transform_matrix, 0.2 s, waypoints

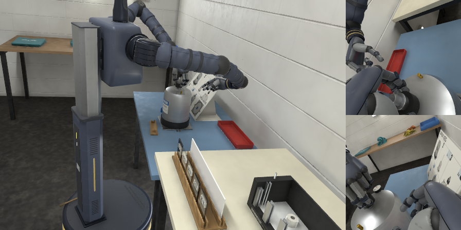R 553 -81 992, -73 46 -50, 54 84 0, 16, tips 15 25 124, 16 68 126, 6 44 74, -10 40 66, -21 39 60. L 456 39 988, 0 1 -100, -33 94 1, 33, tips 16 -23 124, 23 -70 125, 6 -71 125, -10 -42 56, -22 -42 51. Base. Camera -511 -1206 1502, 55 72 -42, 82 -56 10
right matrix: -0.425 0.537 -0.729 0.553 0.271 0.844 0.463 -0.081 0.863 -0.001 -0.504 0.992; gripper: 0.016; thumb: 0.015 0.025 0.124; index: 0.016 0.068 0.126; middle: 0.006 0.044 0.074; ring: -0.010 0.040 0.066; little: -0.021 0.039 0.060
left matrix: -0.943 -0.332 -0.002 0.456 -0.332 0.943 0.006 0.039 0.000 0.006 -1.000 0.988; gripper: 0.033; thumb: 0.016 -0.023 0.124; index: 0.023 -0.070 0.125; middle: 0.006 -0.071 0.125; ring: -0.010 -0.042 0.056; little: -0.022 -0.042 0.051
base: 0.000 0.000 0.000

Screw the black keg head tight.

right matrix: -0.426 0.537 -0.728 0.553 0.282 0.844 0.457 -0.082 0.859 -0.010 -0.511 0.992; gripper: 0.015; thumb: 0.015 0.024 0.124; index: 0.016 0.067 0.125; little: -0.021 0.039 0.059
left matrix: -0.984 -0.178 0.003 0.459 -0.178 0.984 0.003 0.039 -0.004 0.003 -1.000 0.988; gripper: 0.019; thumb: 0.017 -0.061 0.109; index: 0.021 -0.051 0.119; middle: 0.005 -0.052 0.117; little: -0.021 -0.041 0.052
